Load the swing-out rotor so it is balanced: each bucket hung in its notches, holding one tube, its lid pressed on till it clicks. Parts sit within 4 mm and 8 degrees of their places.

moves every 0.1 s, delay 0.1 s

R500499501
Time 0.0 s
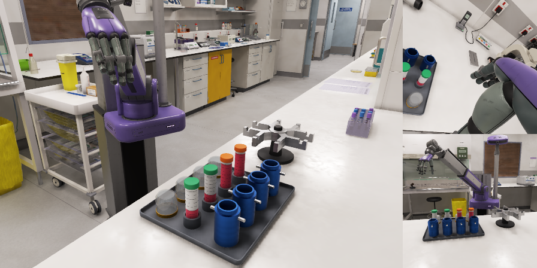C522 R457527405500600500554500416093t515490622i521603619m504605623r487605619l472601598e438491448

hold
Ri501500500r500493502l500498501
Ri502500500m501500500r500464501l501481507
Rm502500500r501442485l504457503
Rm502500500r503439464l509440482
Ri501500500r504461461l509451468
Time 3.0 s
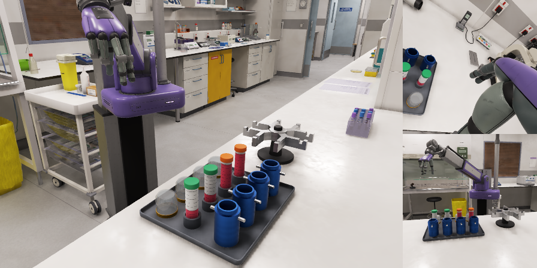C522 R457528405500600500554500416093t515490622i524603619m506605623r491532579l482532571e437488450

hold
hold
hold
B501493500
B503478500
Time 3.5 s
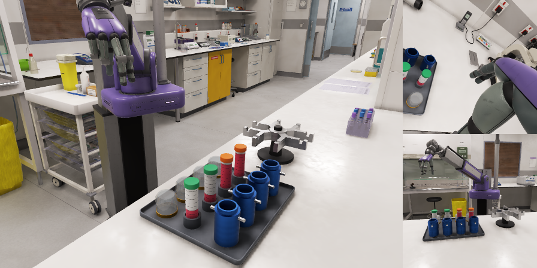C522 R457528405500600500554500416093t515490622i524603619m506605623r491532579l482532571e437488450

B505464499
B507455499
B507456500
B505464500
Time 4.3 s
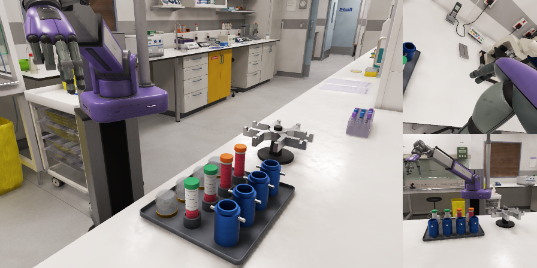C522 R439528390500600500554500416093t515490622i524603619m506605623r491532579l482532571e419488434

hold
hold
hold
R501500501
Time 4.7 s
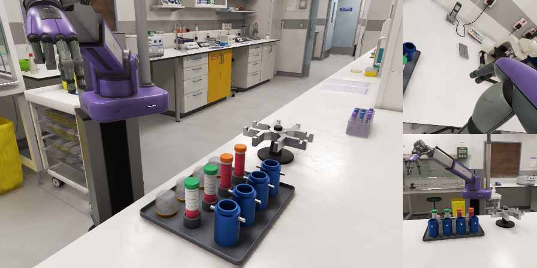C522 R439528390500600500554500416093t515490622i524603619m506605623r491532579l482532571e419488434

R509503504500503500500t500504500i500497501m500496500
R519508507500506500500t500507500i500494502m500493500
R532514512500510500500t500510500i500491503m500490500
R540518515500512500500t500511500i500492502m500489500
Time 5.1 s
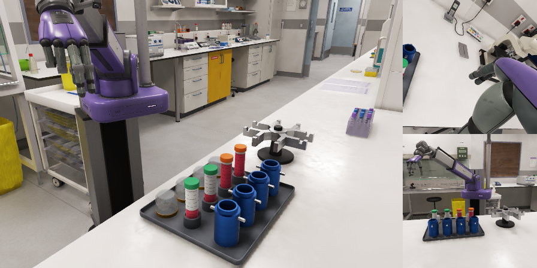C522 R447531392500600500546500411086t515497622i524598621m506598623r491532579l482532571e428491438

R545520516500514500500t500511500i500491502m500489500
R547521516500515500500t500510500i500491501m500490500
R547520516499514500500t500503500i500493501m500495500
R547520516499514500500t500501500m500497500
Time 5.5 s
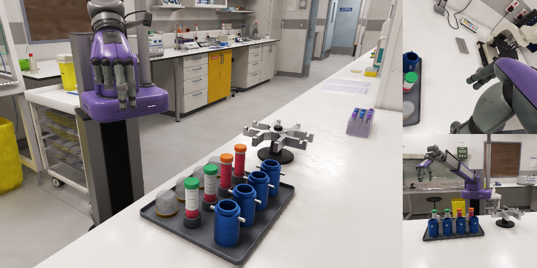C522 R467541398500600500526500403063t515508622i524587623m506586623r491532579l482532571e449499446

R548521517500515500500
R547521517500514500500t500502500i500499500
R547521516500514500500m500498500
R546521516500514499500t500512499i499494500m500493499r500499496l501499498
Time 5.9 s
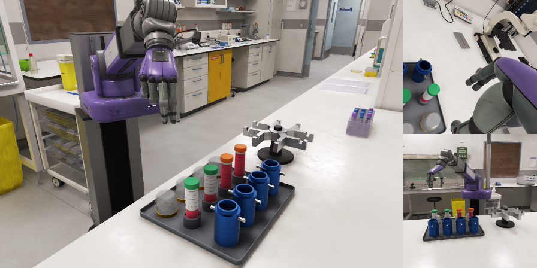C522 R488550405500600500504500400061t515509622i524585623m506585623r491532579l482532571e472507454

R547521516500515499500t500501500i500500499m501500500r500500499l501500500
R546521516500515500500i500501500m500502500
R547520516500514500500l500501501
R547521516500514500500
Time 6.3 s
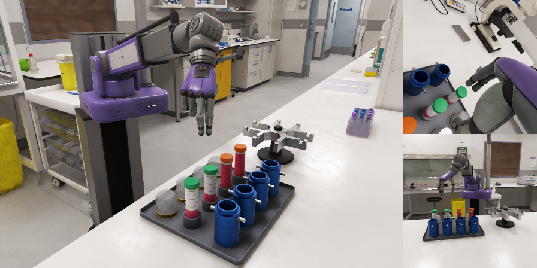C522 R509560411500600500482500402059t515511622i524585623m506585623r491532578l482532570e495515458

R547521516500514500500
R546521516500514500500
R546520516500515499500
R546520516500515499500
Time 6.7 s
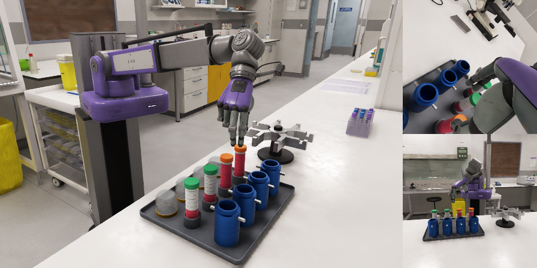C522 R530569418500600500461499408060t515510622i524585623m506585623r491532578l482533570e519523462

R545521516501514500500
R541520514501513500500
R526521509500510499500
R511520504500507499500
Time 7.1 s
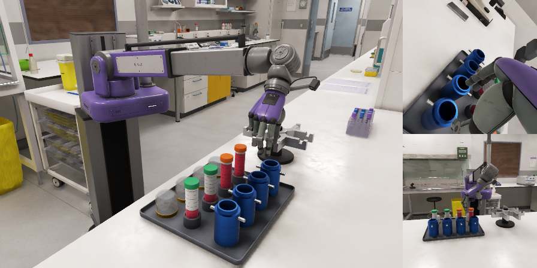C522 R547579423500600500444500417060t515510622i524585623m506585623r491532578l482533570e539531463

R502513502500504500500
hold
hold
hold
hold
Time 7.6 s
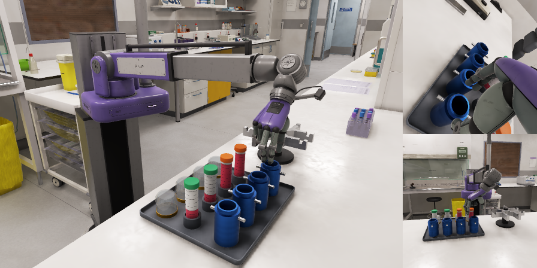C522 R548582423500600500441499419060t515510622i524585623m506585623r491532578l482533570e541534463

hold
R498498500
R497497500
hold
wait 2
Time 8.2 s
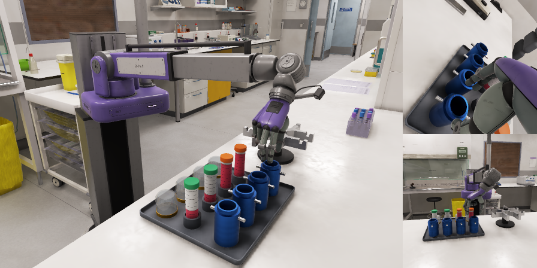C522 R547582423500600500441500419060t515510622i524585623m506585623r491532578l482533570e541533463

R498508500
R498518501
R498521501
R498518500
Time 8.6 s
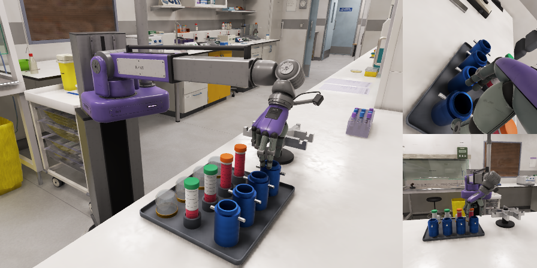C522 R547588423499600500441499419060t515510622i524585623m506585623r491532578l482533570e541539464

R498512500
R499507500t500502500m500498500
R499502501t500506500i500496500m500495500
Rt500509500i500493500m500492500
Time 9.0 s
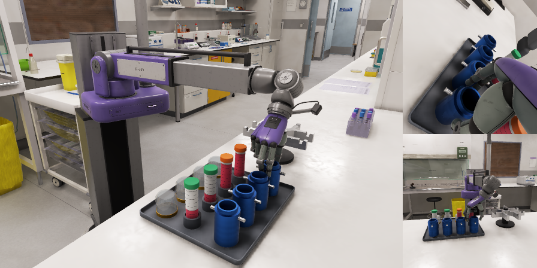C522 R547592423499600500441499419057t515512622i524584623m506583623r491532578l482533570e541543463

R498499500t500510500i500490500m500490500
Rt500496500i500492500m500495500
R499499500t500502499i500501500m500498499
Rt501515497i499498500m500494498r500499496l501499497
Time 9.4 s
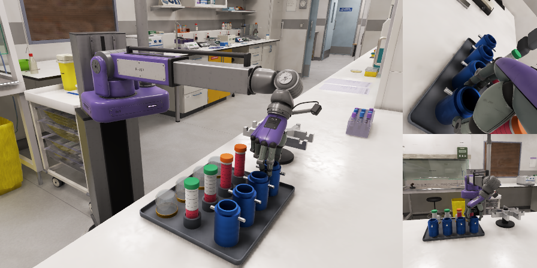C522 R547592423500600500441499419050t515513623i524577623m506578623r491532578l482533570e540543463

Rt502527493i499494499m500490497l502499496
Rt502526493i499490499m500487497r500499496
R498493500t502526493i499487498m500484496r500499496l502500496
R498483500i499486498m500483496r500499496l501499496
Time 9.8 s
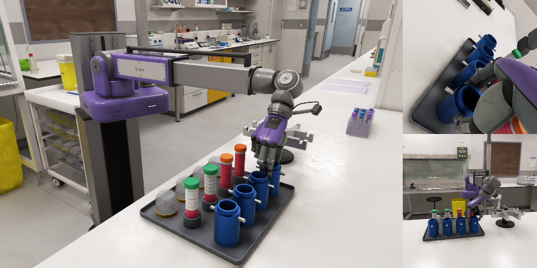C522 R547592423499600500441499419046t516517622i524579623m506579623r492531574l483531566e541542464

R499470503r500499496
R502458508t502526493r500499496l501499496
R505453517
R509456526t502527492i499488499r500499496l501500497
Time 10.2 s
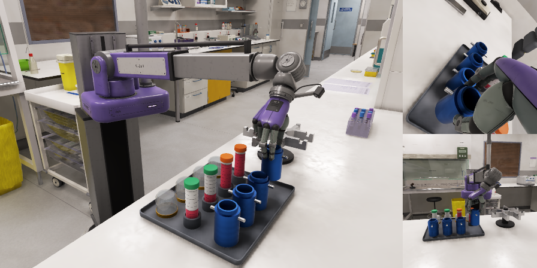C522 R549576427500600500441500419046t516517622i524577623m506578623r492529570l483530561e542529467

R513463535r500499496l500500498
R516471542
R517478546r500500496l500501498
R518485548
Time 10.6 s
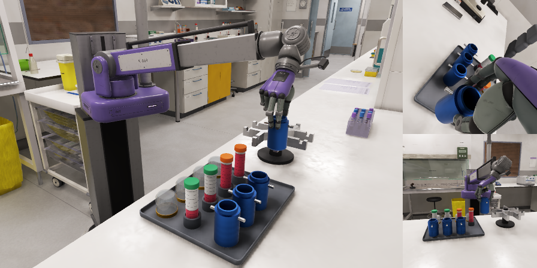C522 R555565442500600499441499419046t516517622i524578623m506578623r492528567l483530558e546519477

R518488549
R519491549
R519492550
R519493549
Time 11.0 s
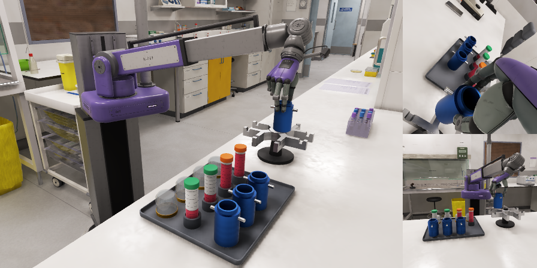C522 R565560465499600499441499419046t516517622i524578623m506578623r492529565l483531557e556515500

R518494549
R519496550
R519500549
R518505547
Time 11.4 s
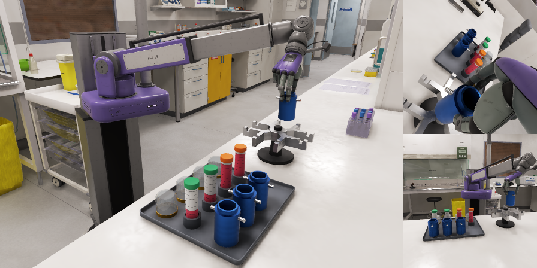C522 R574559486499600499441499419046t516517622i524578623m506578623r492529565l483531557e564514518

R513511538
R508516524
R503514511
hold
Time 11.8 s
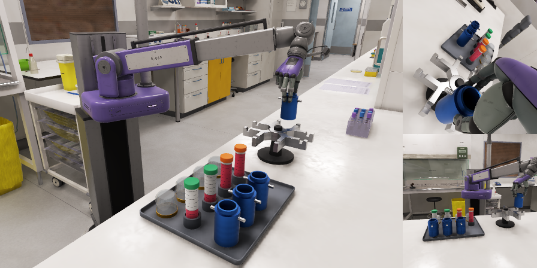C522 R579565498499600499441499419046t516517622i524578623m506578623r492529565l483531557e568518527

hold
hold
R499502500501499500500
R499506499
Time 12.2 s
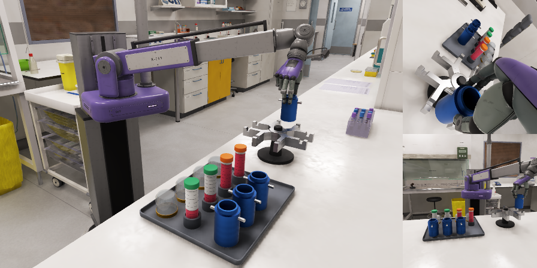C522 R579566498499600500442500419046t516517622i524578623m506578623r492529565l483531557e568520528

R498514499501500501500
R498522500
R499528500
R499530500
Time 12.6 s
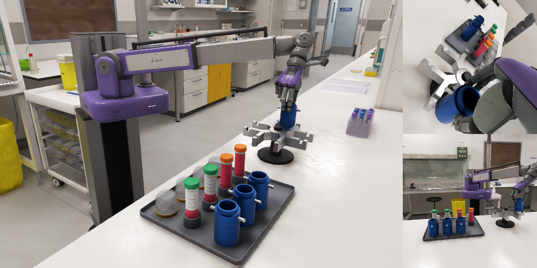C522 R579574498498600501442500419046t516517622i524578623m506578623r492529565l483531557e568525527

R499526500
R498520500
R498514500
R498510500
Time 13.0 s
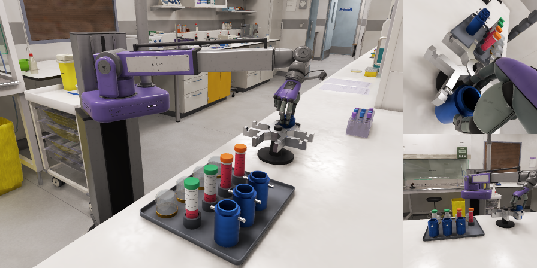C522 R579586498498600501442500419046t516517622i524578623m506578623r492529565l483531557e568537527

R499504501
R499500500
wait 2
R499499500t500514497i499494499m500492498
Rt500501500i500501500m500501500r500500499
Rt500499500r500500499
R499497500r499500500
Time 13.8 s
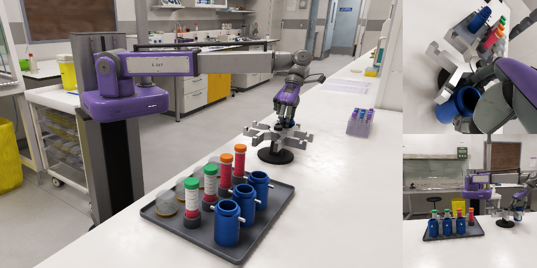C522 R579588498498600501442500419047t516516622i524578623m506578623r492529565l483531557e568538527

R499488500t500499500i500501500m500501500r499500500
R499477500r501500500
R498465500t500495500i500505500m500505500r500500501l500500501
R497457497i500505500m500505500r500500503l500500502
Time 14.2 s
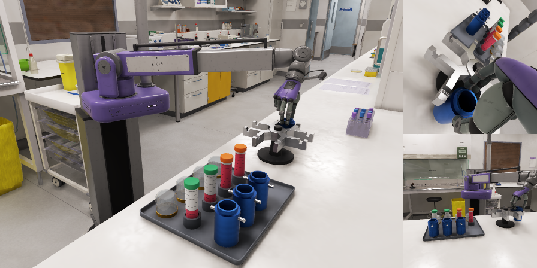C522 R579581498498600501442500419051t516514622i524580623m506580623r492529565l483531557e568531527

R492457486t499496500r499502506l499501507
R487465473t499499500r499502508l500500507
R482479462i499501500l500501509
R478493455r500500505l500501507
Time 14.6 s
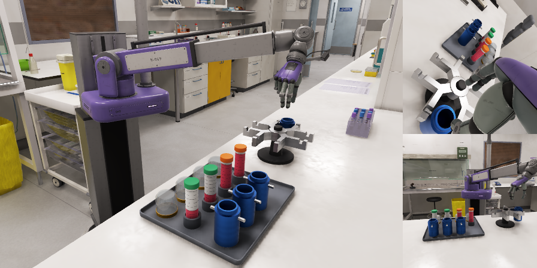C522 R575565490499600501442500419060t515510622i524585623m506585623r491530572l482531563e564518518

R477502453r500501503l500501504
R477506452499500499500r500501503l500501502
R478508453l500500502
R477508453l500500502
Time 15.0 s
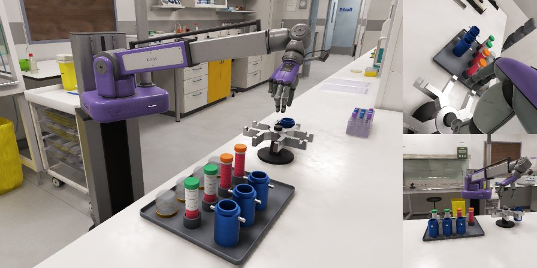C522 R566566470499600501442501419060t515510622i523585623m506585623r491531577l482532568e555520501

R477508453
R477508453l500500501
R477508453l500500501
R477507454
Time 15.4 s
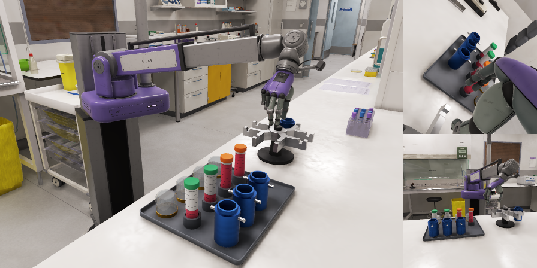C522 R556570449499600501442501419060t515510622i523585623m506585623r491532578l482532570e546524483

R477507454
R477508453
R478508454
R478509454
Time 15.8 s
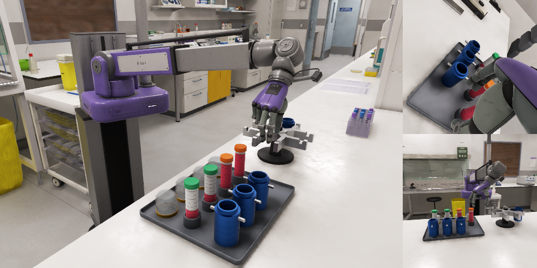C522 R546574429499600501442501419060t515510622i523585623m506585623r491532578l482532570e538527466

R479511456
R480513460
R485514471499500499500
R490514483
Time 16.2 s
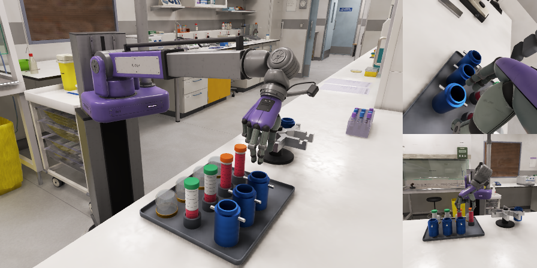C522 R538580411499600501442501419060t515510622i523585623m506585623r491532578l482532570e532532451

R495509493
hold
R499499501499500500500
hold
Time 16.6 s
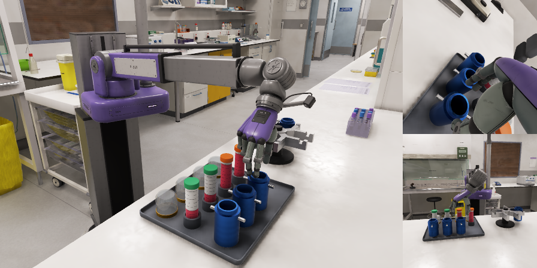C522 R536583408500600500442500419060t515510622i523585623m506585623r491532578l482532570e531534450

R499500500
R499506500
R499512500
R498517501500501500500
